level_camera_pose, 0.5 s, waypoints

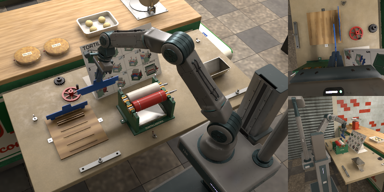R -176 1064 999, -28 95 -15, -49 0 87, 3. Base. Camera 2103, 3 76 65, 100 -4 0
R456766500472595485451500587003 B500500500

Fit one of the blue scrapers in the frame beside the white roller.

R500758506473595485451500587000
